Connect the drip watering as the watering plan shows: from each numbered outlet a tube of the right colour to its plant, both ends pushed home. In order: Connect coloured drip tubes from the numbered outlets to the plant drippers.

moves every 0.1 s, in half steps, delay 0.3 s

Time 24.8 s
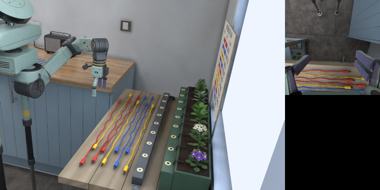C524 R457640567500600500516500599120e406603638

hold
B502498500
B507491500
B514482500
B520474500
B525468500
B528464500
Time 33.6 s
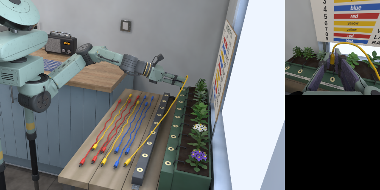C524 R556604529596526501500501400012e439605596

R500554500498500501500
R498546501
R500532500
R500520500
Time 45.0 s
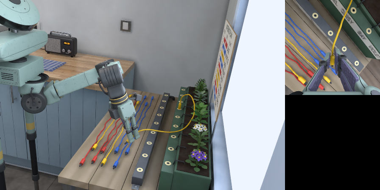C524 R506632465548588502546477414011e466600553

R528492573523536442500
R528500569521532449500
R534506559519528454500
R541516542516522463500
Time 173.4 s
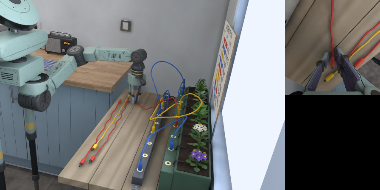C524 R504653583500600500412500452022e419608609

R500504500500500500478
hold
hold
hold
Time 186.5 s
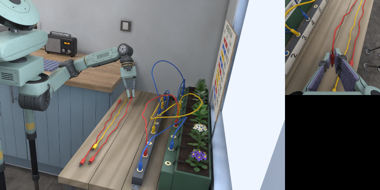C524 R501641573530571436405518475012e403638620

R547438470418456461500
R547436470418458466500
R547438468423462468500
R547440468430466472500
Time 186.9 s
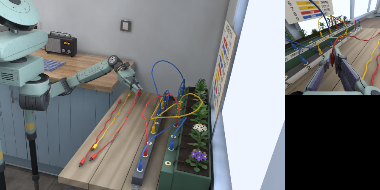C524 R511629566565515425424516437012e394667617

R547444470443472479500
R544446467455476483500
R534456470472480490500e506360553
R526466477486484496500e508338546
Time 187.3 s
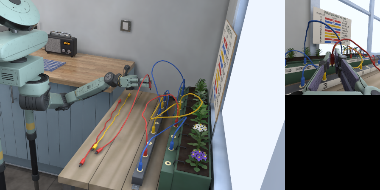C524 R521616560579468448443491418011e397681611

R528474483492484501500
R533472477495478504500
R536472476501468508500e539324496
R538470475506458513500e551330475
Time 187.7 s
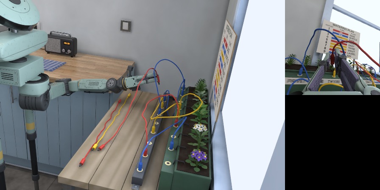C524 R528608555583458464453482413011e400652619

R541472476511446515500e569344455
R543478478515440520500e587374438
R551482482517436528500e604412431
R558488492514442537500e608452432
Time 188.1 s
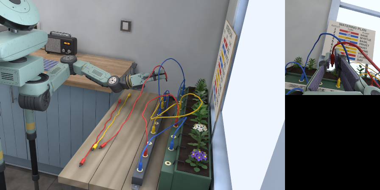C524 R536601550593465489482482403011e411617615

R566496498507450548500e607478434
R566506502497462558500e600502438
R562512503489476564500e593524443
R553522502486488555500e576542457
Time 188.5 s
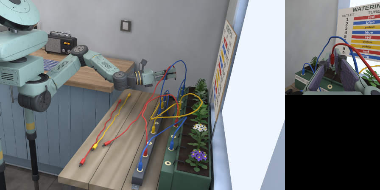C524 R549599548596489527527494404011e432605601

R539536504493498530500e550548478
R525548507
R512556505
R504560501499500498500
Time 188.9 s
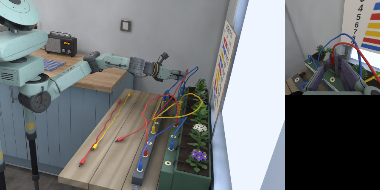C524 R560604549589526538539501408011e449612592

R500560500
R500552500
R500540500
R500526500
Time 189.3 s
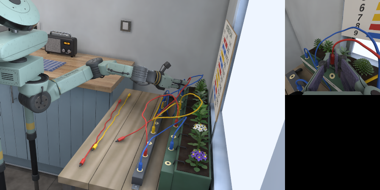C524 R562616550589526538539500408011e449619594

R500514500
hold
hold
hold
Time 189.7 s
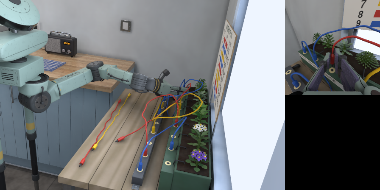C524 R562622550589526538539500408011e450622595

R498504501
R498510501
R498514501
R500514500
R500512500
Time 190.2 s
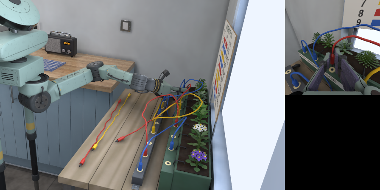C524 R561623550589526538539500408011e449623595

R499512498
R496512499
R493512498
R491516499
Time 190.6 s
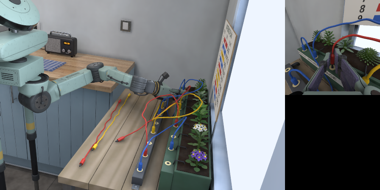C524 R561626550589526538539500408011e449624595

R493518498
R496518499
R498516501499500504514
hold
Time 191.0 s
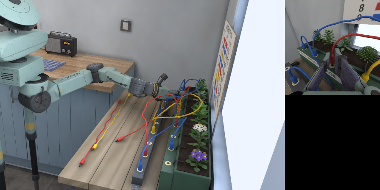C524 R560627549590524537539500408011e449625596

hold
hold
hold
hold
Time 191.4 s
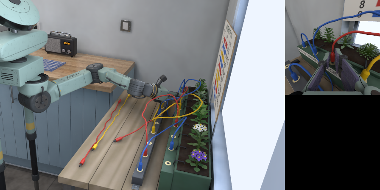C524 R560629550589526537539500408020e449626596

hold
hold
R502498499
R504496501
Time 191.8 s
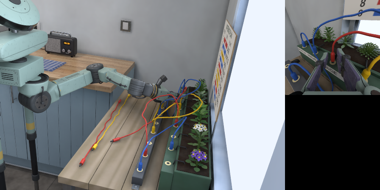C524 R560629550589526537539500408026e449626596

R509496503
hold
R503500501
hold
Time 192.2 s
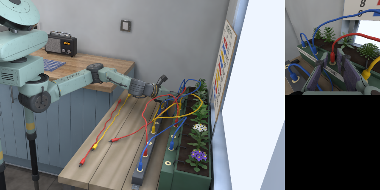C524 R560629550589526537539500408026e449625596

R500498500500500500474
hold
R500500500
hold
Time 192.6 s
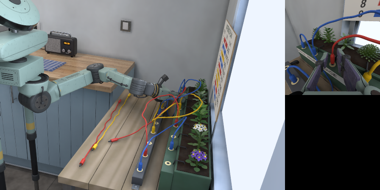C524 R561628550589526537539500408026e449625596

hold
hold
hold
hold
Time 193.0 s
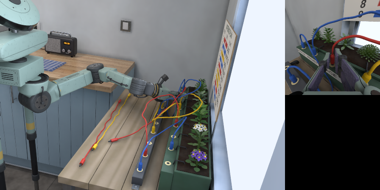C524 R561628550589526537539500408012e449625596

hold
hold
hold
R500500500500500500510
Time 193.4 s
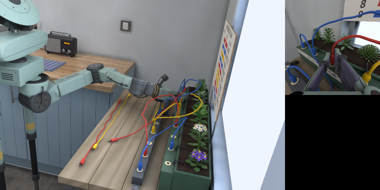C524 R561628550589526537539500408011e449625596

hold
hold
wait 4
R500500500
hold
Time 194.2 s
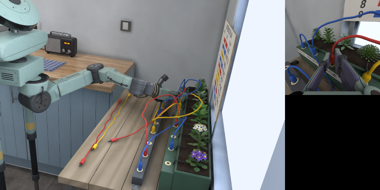C524 R561628550589526537539500408018e449625596

R501498502
R503496501
R503496501
R502496499
hold
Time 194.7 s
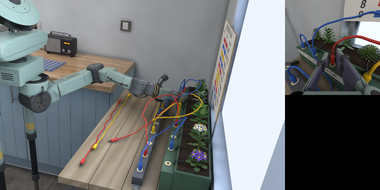C524 R561628550589526537539500408021e449625596

R500498500500500500479
hold
hold
hold
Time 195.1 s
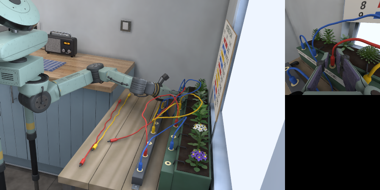C524 R562627550589526537539500408021e449625596

hold
hold
hold
hold
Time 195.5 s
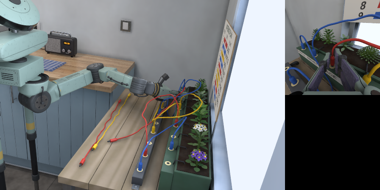C524 R562627550589526537539500408011e449625596

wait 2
R498502501
R498506501
R498514501
R500522500
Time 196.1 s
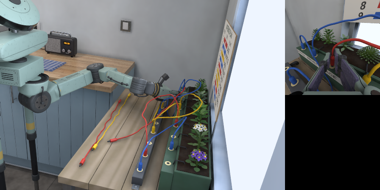C524 R562627550589526537538500408011e449625596

R500524500
R500526500
R500528500
R501524502
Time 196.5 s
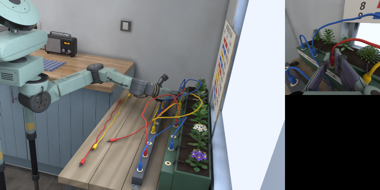C524 R561628550590524537538499408011e449626596

hold
hold
R501516502
R500508500
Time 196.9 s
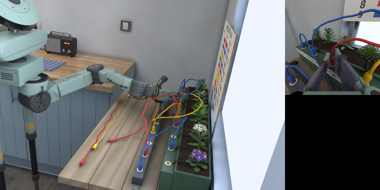C524 R561629550590523537538499408011e449627596

R500506500
hold
hold
R500504500499498504510
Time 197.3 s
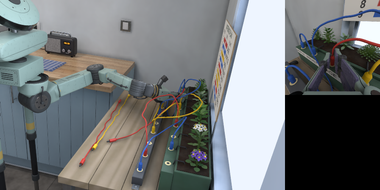C524 R561629550590525537538500408011e449626596

hold
R500500500501500502500
R500500500
R492496496
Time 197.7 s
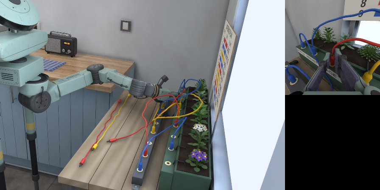C524 R561630550589526538539500408016e450626596

R478488490
R463464484e489472504
R461436483
R471414488
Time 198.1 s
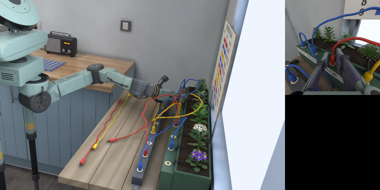C524 R560629549589527538539500408021e449625596

R488404495
R488408489497500503500
R475424474490500509500
R459452457484502516500
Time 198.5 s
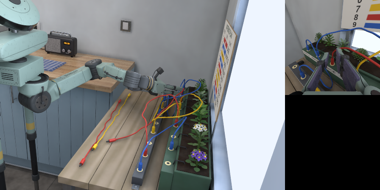C524 R553614547589527537539500408021e447616595

R444480442478502524500
R432502432476502529500e516476472
R420512421475504533500
R413522412476506537500
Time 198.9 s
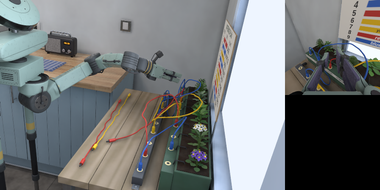C524 R546600540586537534538496408021e449609590

R409534405477506541500e530490457
R402548399478506543500e518474458
R401556402481504544500e511468463
R400564404482502548500e512472460
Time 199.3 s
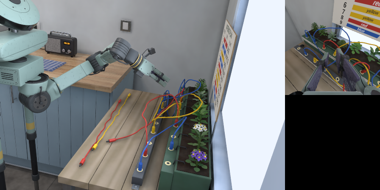C524 R529604522575563521536488408021e454606583

R408570410484500549500e526494456
R414574416484496549500e538516454
R421578425486494549500e528508462
R434576437490492547500e519506469
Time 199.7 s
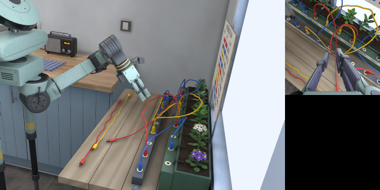C524 R508615501551586509538488408021e457601574

R449568451491490543500e525522473
R464566465491490538500e527538481
R482562485495490531500e521538493
R495552497496490520500
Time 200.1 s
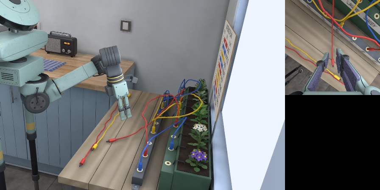C524 R492631487519598503545494411021e463603567

R500538500
R500526500
R500512500500500500500
hold
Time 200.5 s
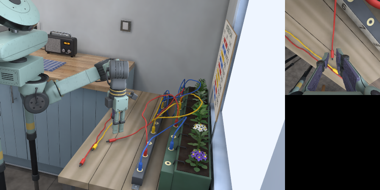C524 R488643483500600500552500414021e466610566

hold
R498506501500500500497
R497512499
R497520499
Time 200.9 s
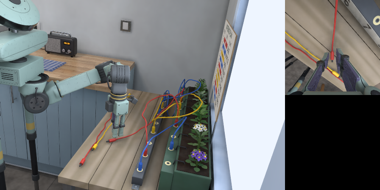C524 R488645483500600500552500415021e466611567

R497524499500502500500
R500526500
R500526500
R500522500
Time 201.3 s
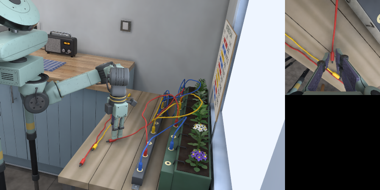C524 R488649483500600500551500414018e467614567

R500516500500500500482e499504504
R500508500e499498503
R500506500
hold
